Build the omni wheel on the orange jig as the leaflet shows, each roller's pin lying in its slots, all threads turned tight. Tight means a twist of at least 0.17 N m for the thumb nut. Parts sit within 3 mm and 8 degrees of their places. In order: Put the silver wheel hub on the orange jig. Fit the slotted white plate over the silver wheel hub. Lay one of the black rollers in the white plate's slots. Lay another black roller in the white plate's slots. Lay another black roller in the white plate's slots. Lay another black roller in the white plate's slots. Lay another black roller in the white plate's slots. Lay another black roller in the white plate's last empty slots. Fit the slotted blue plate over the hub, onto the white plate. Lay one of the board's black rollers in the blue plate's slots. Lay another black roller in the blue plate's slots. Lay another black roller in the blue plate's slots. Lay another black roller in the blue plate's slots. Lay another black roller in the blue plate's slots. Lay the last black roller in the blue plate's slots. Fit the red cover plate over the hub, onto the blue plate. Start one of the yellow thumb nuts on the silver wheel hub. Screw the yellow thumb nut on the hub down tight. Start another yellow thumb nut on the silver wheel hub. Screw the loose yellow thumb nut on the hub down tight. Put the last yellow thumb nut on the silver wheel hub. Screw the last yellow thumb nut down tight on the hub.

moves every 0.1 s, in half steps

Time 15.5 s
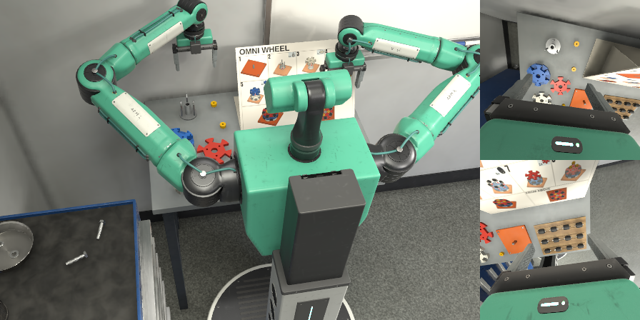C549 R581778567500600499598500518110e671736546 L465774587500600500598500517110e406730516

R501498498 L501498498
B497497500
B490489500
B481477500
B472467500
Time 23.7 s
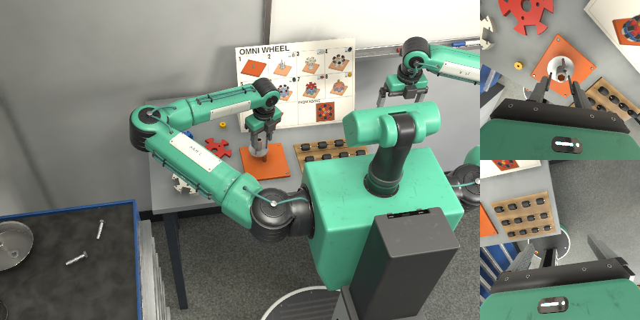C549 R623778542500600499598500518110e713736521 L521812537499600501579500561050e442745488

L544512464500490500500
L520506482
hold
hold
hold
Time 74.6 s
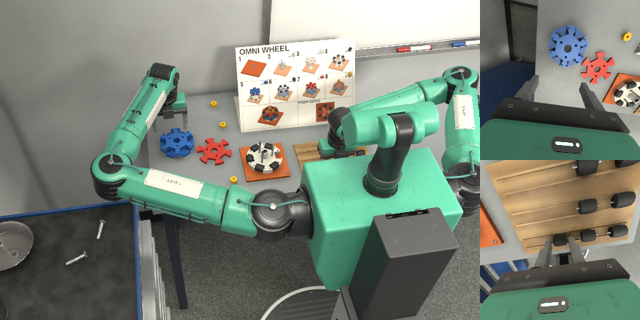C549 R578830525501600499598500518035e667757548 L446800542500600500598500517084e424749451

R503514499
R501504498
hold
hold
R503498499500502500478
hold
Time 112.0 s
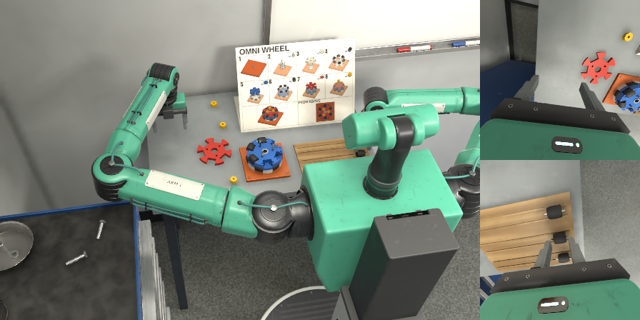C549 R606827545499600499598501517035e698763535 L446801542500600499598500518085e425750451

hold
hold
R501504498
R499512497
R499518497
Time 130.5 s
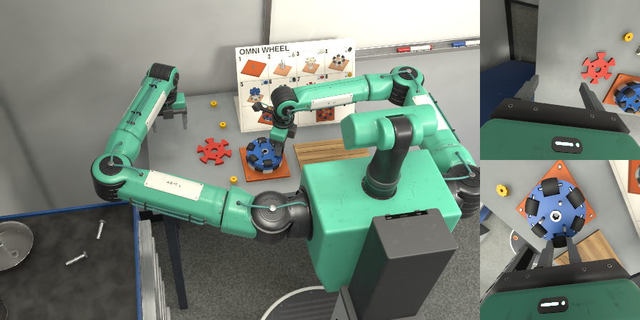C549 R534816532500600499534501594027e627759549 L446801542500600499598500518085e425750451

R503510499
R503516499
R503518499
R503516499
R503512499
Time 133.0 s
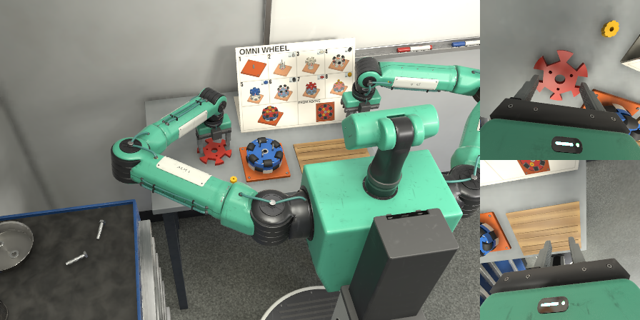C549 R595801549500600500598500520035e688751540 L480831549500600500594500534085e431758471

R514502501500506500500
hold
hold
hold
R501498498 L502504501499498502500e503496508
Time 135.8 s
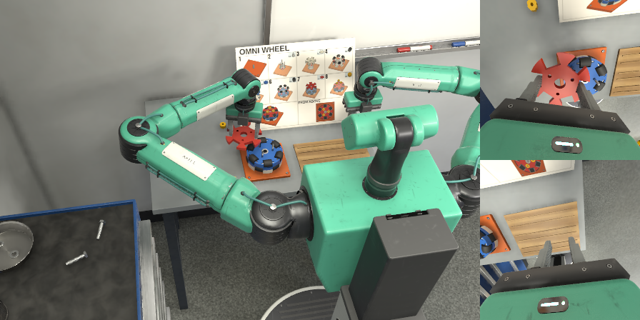C549 R597802550500600500598500518035e690751540 L508807542499600500599501484072e437747480

L602504471500534500500e541494559
L582518476498530499500e534504550
L553520484499520497500e524506533
L523510492501510498500
L506502496
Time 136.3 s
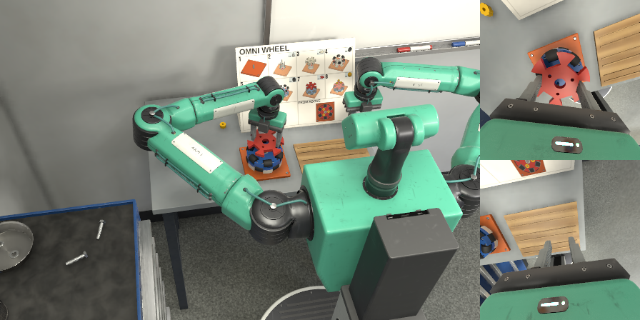C549 R597802550500600500598500518035e690751540 L523810538499600500594501466072e444746490

hold
hold
L501500498
L501504498
L501506498
L501508498
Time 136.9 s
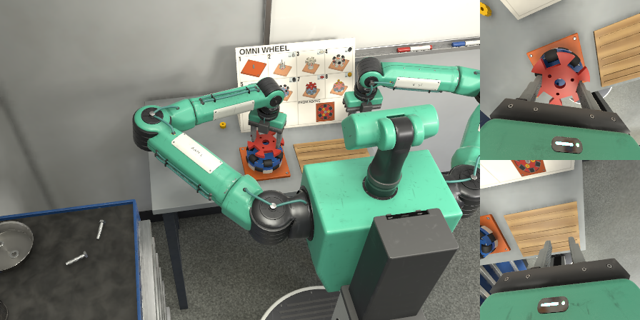C549 R597802550500600500598500518035e690751540 L523811538500600500594500466072e444747491

L501510498
L501508498
hold
hold
L499512497
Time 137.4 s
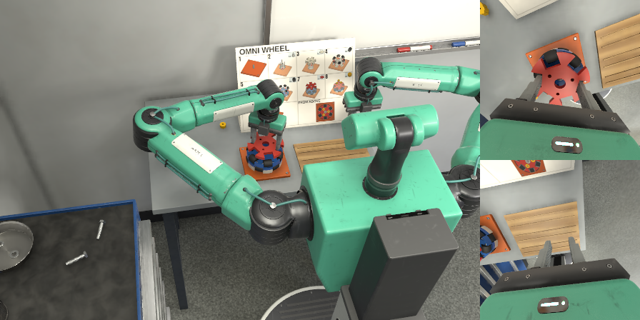C549 R597802550500600500598500518035e690751540 L523813538500600500594500466072e444748491

L499526497
L501528498
L501518498
L501510498
L501506496
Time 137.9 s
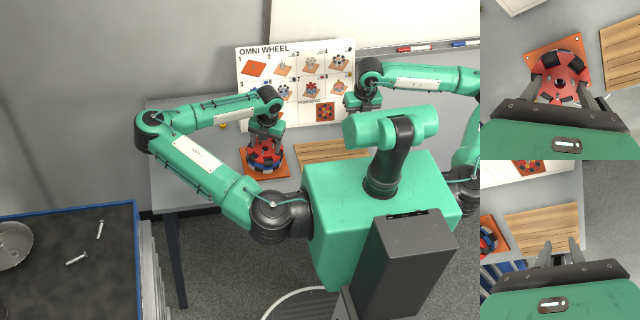C549 R597802550500600500598500518035e690751540 L523819538500600500594500466072e444751491

hold
L501500498
hold
hold
hold
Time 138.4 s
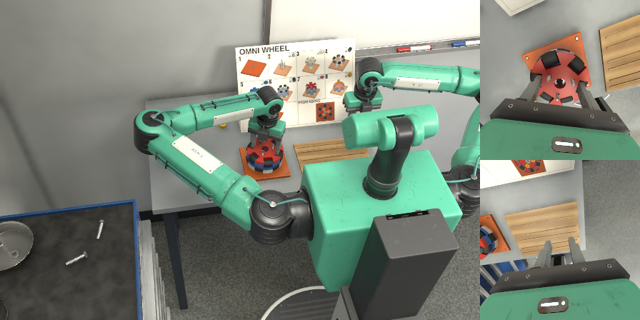C549 R597802550500600500598500518035e690751540 L523819538500600500594500466072e444751491

L501500498499500502510
L501500498499500502508
hold
hold
L499488497502496501500
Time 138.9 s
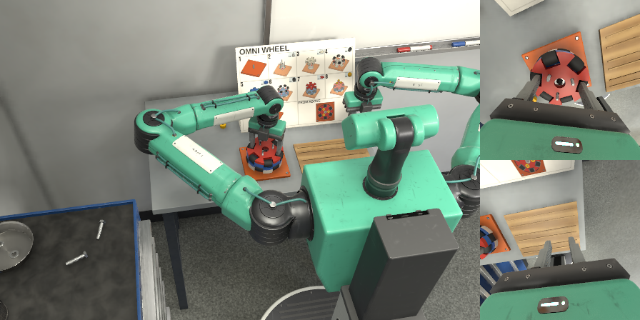C549 R597802550500600500598500518035e690751540 L523819538500600500594500466080e444751491

L497462497502490501500
L484442485500482500500
L462440466500472500500e471470454
L441460449500466500500
L427490439500466500500
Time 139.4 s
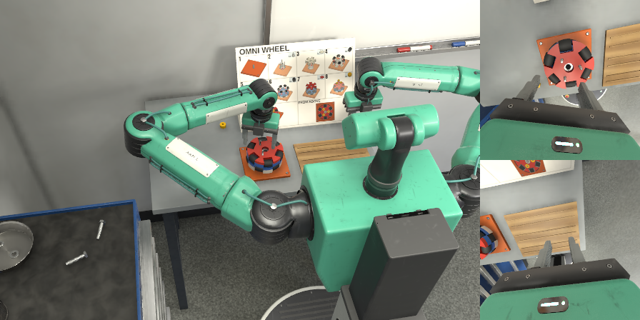C549 R597802550500600500598500518035e690751540 L518809533500600500598500481080e438746482

L423518438500466500500
L425534438500466500500
L437540447497468501500
L453542460497472501500
L473534476500482500500
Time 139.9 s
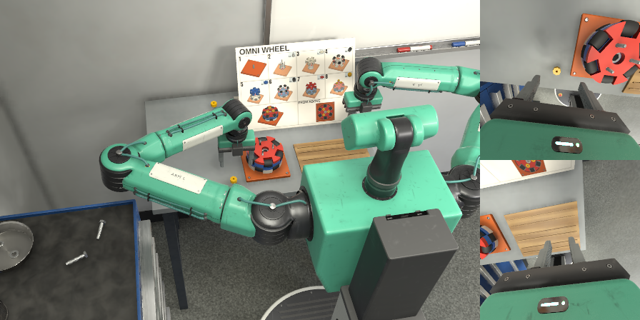C549 R597801549500600500598500518035e690751540 L499815518500600500599500512080e427753460

L489516489
hold
L503498499499500502500
hold
L501498498
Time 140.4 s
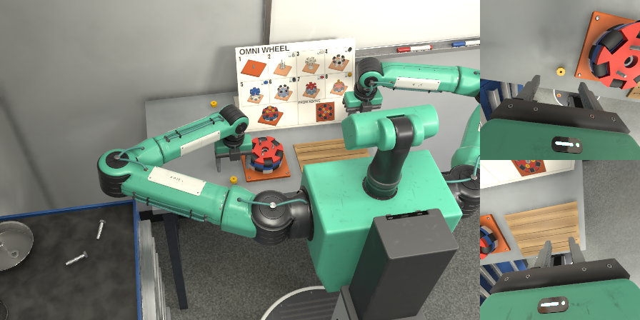C549 R597802550500600500598500518035e690751540 L497819517500600500598500517080e426754458

L501500498500500500460
L504502501500500500460
L505512504500500500460
L504528501500500500478e503504510
Re497496501 L501540498e503506508
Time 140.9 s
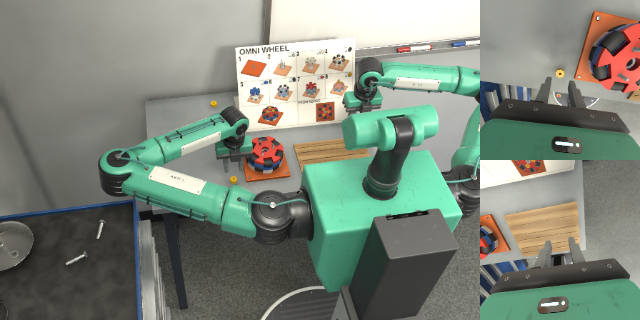C549 R597802550500600500598500518035e690751540 L497822517500600499598500517035e426755459

L501542498
L501540498
L501538498
L503532499
L503528499
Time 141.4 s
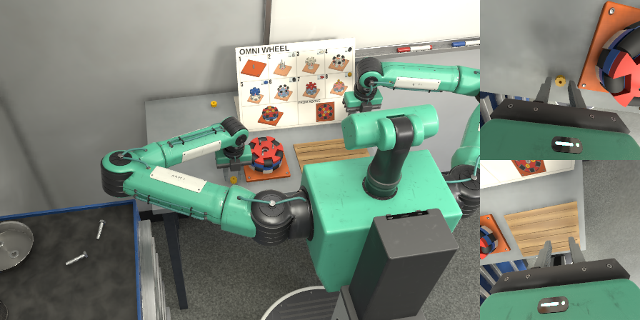C549 R597802550500600500598500518035e690750540 L497833517500600499598500517035e427758460

L501520498
hold
L501500498
hold
hold
L503498499500500500474
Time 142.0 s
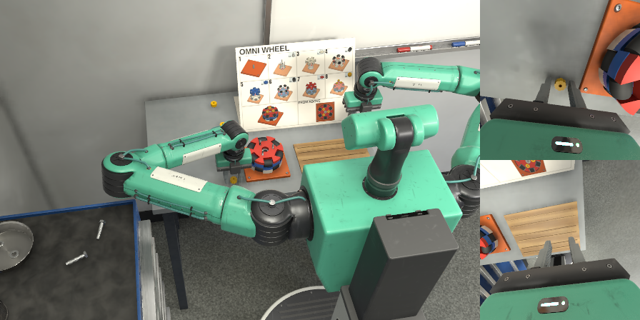C549 R597802550500600500598500518035e690750540 L497836517500600500598500517035e427759461

hold
L501498498
hold
L501486498500496500500
L503462499500488500500
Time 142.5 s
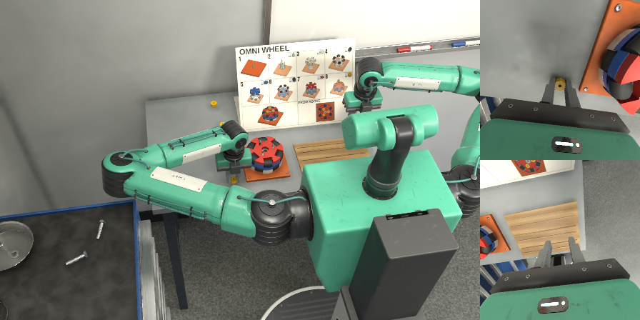C549 R597802550500600500598500518035e690750540 L497836517500600499598500518020e427759461

L509436504502470501500
L520414510500450500500e507466516
L535408520500438500500e519458540
L553416534500434500500
L569434544500434500500
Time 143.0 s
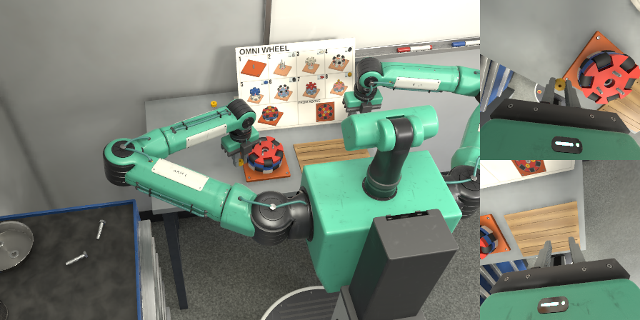C549 R597802549500600500598500518035e690751540 L504815522500600500581500559020e430751467

L579450550500434500500
L586466553500434500500
L588478554501434498500e568476595
L577496550501438498500e563484581
L557520535503448499500e546498557
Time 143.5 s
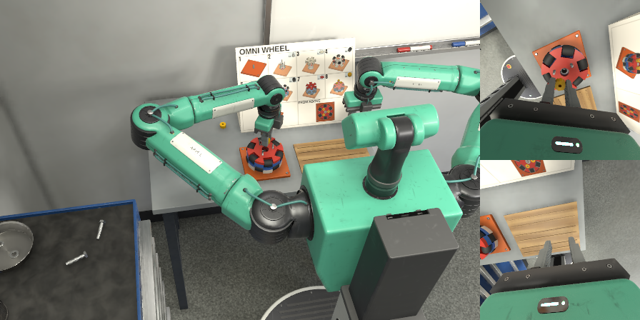C549 R597801550500600500598500518035e690750540 L523807535500600499539501592020e445744491

L535528520503464499500
L514516508501482498500
hold
hold
hold
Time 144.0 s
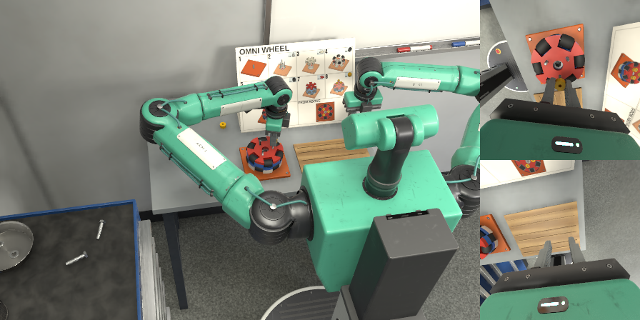C549 R597801549500600500598500518035e690750540 L529811539501600500517500598020e448745495

L499500497
L499504497
L497506497
L499508497
L501510498
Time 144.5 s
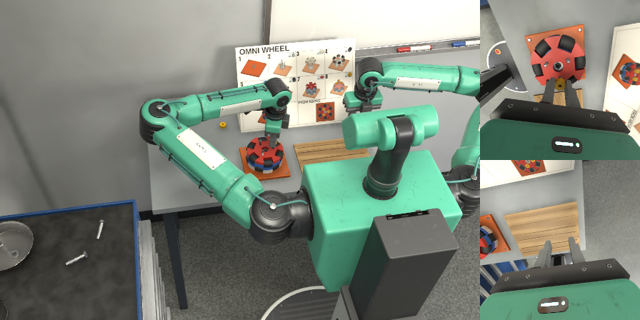C549 R597802550500600500598500518035e690750540 L529813539501600500517500598020e448746495

L501512496
L501510496
L499510497
L501510498
L501510498
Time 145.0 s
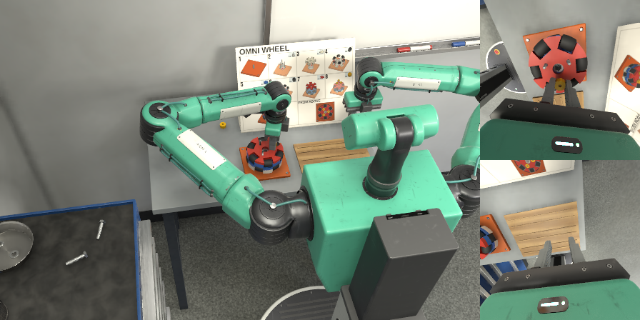C549 R597802550500600500598500518035e690750540 L529816539501600500517500598020e448747495

L501508498
L501504498
hold
hold
L501500498502546501500
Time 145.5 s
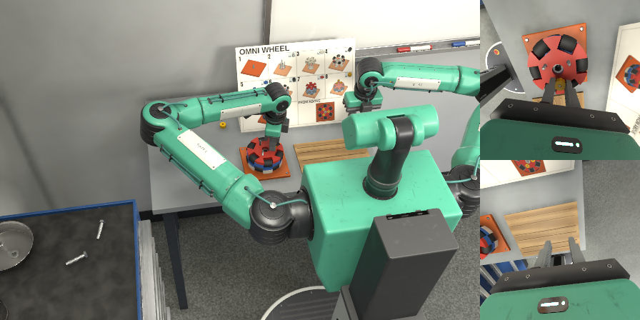C549 R597802550500600500598500518035e690750540 L529817539501600500520500598020e448748496

L501500498502592501500e503504503
L499500497500612500500
L499500497502614501500
L499500497502614501500e503506503
L501500498500614500500
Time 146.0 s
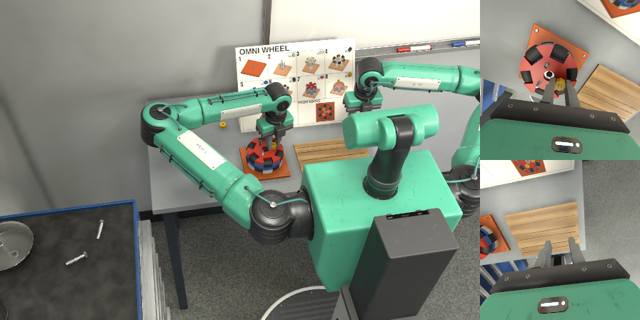C549 R597802550500600500598500518035e690750540 L529817539500600500594500534020e448749496

L499500497500612500500e503504503
L499500497502612501500
L499500497502614501500
L499500497500614500500e500502500
L499500497500614500500
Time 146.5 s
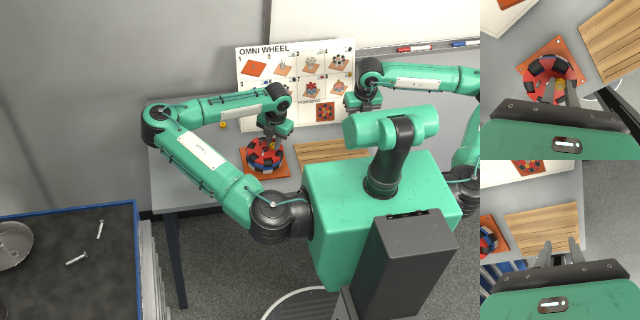C549 R597802550500600500598500518035e690750540 L529817539500600500577500436020e448750496

L499500497502612501500
L499500497500612500500e503504503
L499500497500612500500
L499500497502614501500
L499500497500614500500e498502499
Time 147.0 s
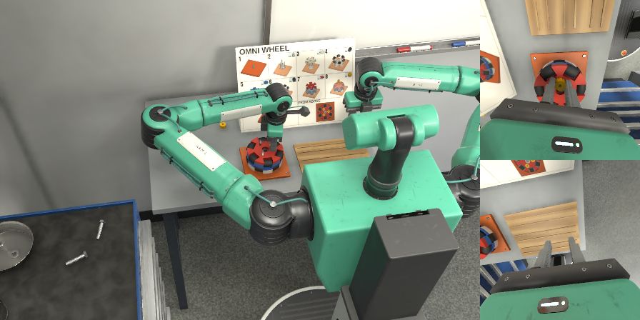C549 R597802550500600500598500518035e690750540 L529817539499600500485500401020e448751496

L499500497500614500500
L499500497500612500500
L499500497500614500500e498504499
L499500497500614500500
L499500497500614500500
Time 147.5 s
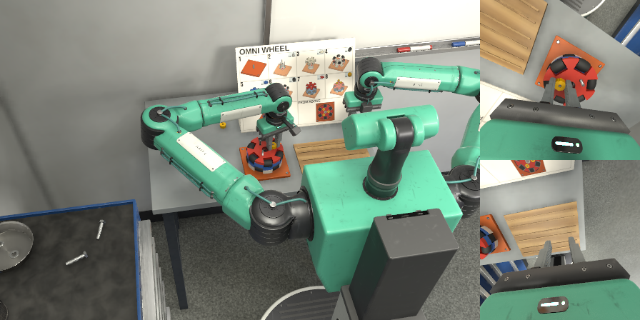C549 R597802550500600500598500518035e690750540 L529817539500600500407500463020e448752496

L499500497500612500500e498502499
L499500497500612500500
L501500498500612500500
L501500498500614500500e501506503
L501500498500606500500
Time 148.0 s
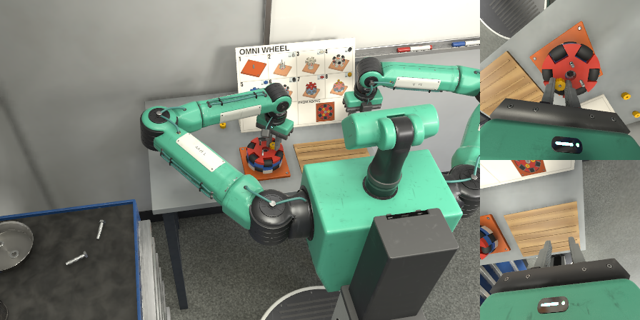C549 R597802550500600500598500518035e690750540 L529817539500600500415500552020e447753496

L501500498500568500500
hold
L501500498500504500500
hold
hold
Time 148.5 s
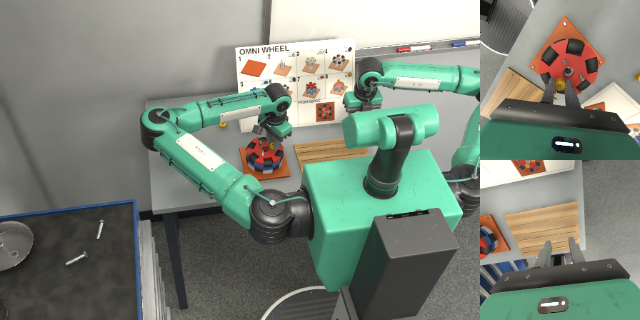C549 R597802550500600500598500518035e690750540 L529817539500600500435500576020e447753496

L501500498500472500510
L501500498500440500507e500494500
L501500498500410500500
L501496498500390500500
L501496498500380500500
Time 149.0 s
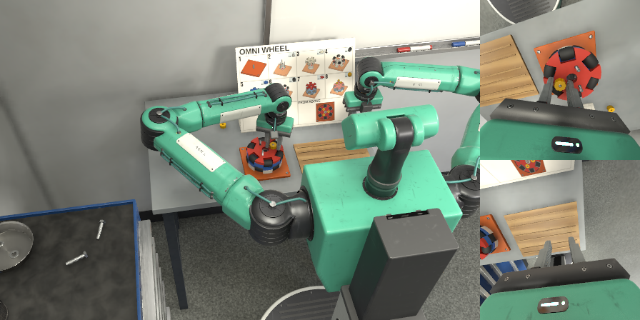C549 R597801550500600500598500518035e690750540 L529817539500600500401500515027e447752496

L499498497500378500500e500494500
L501498498500378500500
L501496498500378500500
L501498498500378500500e505496504
L499498497500378500500
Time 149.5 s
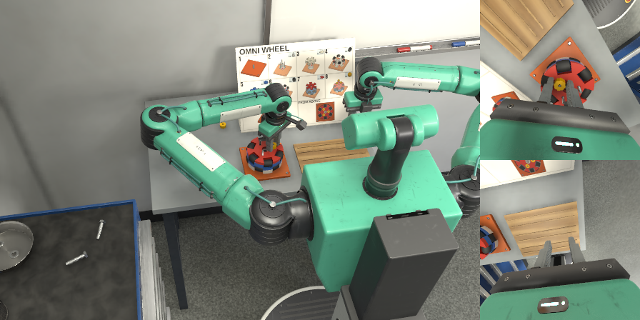C549 R597801550500600500598500518035e690750540 L529817539500600500443500418027e448751496

L501498498500380500500
L501500498500380500500e505498504
L501498498500378500500
L501498498500378500500
L501498498500378500500e505498504
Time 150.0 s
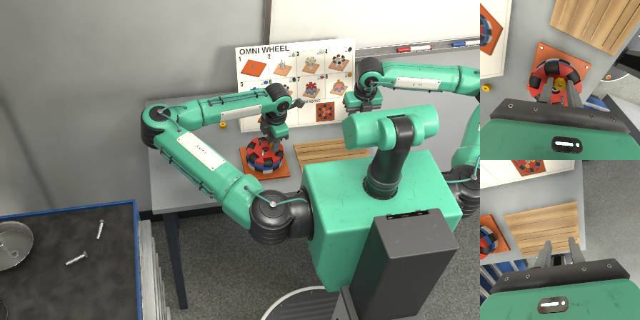C549 R597802550500600500598500518035e690750540 L529817539500600500548500412027e448751496

L501498498500378500500
L501498498500378500500e500492500
L501500498500380500500
L501498498500380500500
L501498498501380498500e500498500
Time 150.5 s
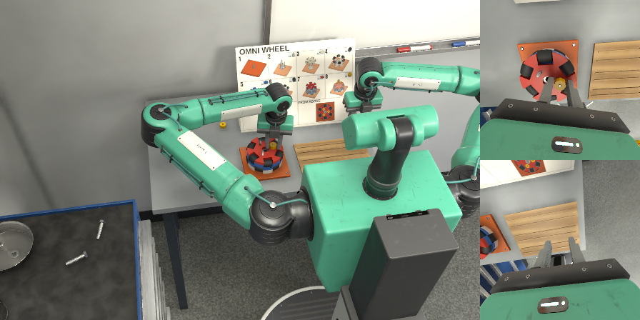C549 R597802550500600500598500518035e690750540 L529817539500600500600500504027e448750496

L499498497501378498500
L499498497500378500500
L501498498500378500500e502494501
L500498500500380500500
L501498498500380500500
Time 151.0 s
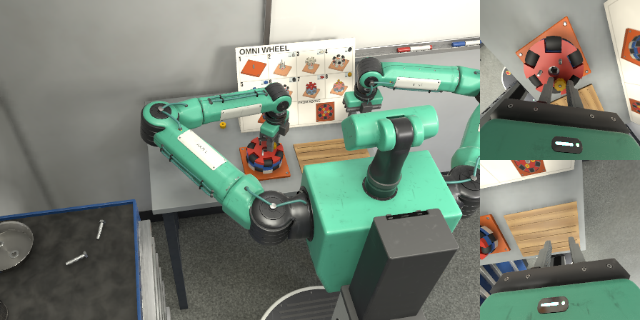C549 R597802550500600500598500518035e690751540 L529817539500600500541500591027e448748496

L501498498500388500500e503496503
L501498498501428498500
L501498498501472498500
hold
hold
